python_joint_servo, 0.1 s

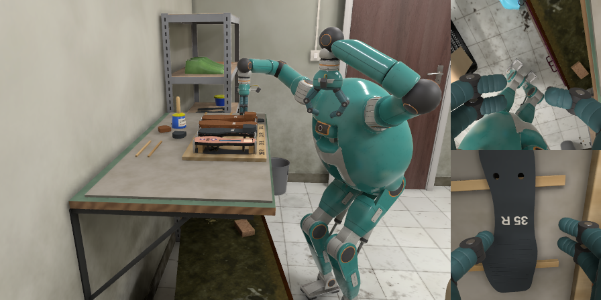R joints 125 125 -83 127 111 -96 -34, 334 -422 62, 1 2 -100, 44 90 2, 68, tips 0 -43 145, 12 42 146, -12 42 146. L joints 128 92 -55 116 -54 115 16, 367 272 199, 0 0 -100, 65 -76 0, 35, tips 0 27 130, 12 -26 131, -12 -26 131. Torso joints 371. Base. Camera 1062 1178 466, -34 -88 -33, -93 37 -1
right.servo_j([2.189, 2.187, -1.453, 2.211, 1.940, -1.667, -0.593])
right.gripper.move(0.068)
right.move_thumb(0.000, -0.043, 0.145)
right.move_index(0.012, 0.042, 0.146)
right.move_middle(-0.012, 0.042, 0.146)
left.servo_j([2.240, 1.601, -0.955, 2.020, -0.935, 2.010, 0.272])
left.gripper.move(0.035)
left.move_thumb(0.000, 0.027, 0.130)
left.move_index(0.012, -0.026, 0.131)
left.move_middle(-0.012, -0.026, 0.131)
torso.move(0.371)
base.move(0.000, 0.000, 0.000)

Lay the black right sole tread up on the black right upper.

right.servo_j([2.162, 2.231, -1.480, 2.226, 1.915, -1.633, -0.637])
right.gripper.move(0.069)
right.move_thumb(0.000, -0.044, 0.145)
right.move_index(0.012, 0.043, 0.146)
right.move_middle(-0.012, 0.043, 0.146)
left.servo_j([2.240, 1.600, -0.955, 2.020, -0.936, 2.011, 0.271])
left.move_thumb(0.000, 0.026, 0.130)
left.move_index(0.012, -0.025, 0.131)
left.move_middle(-0.012, -0.025, 0.131)
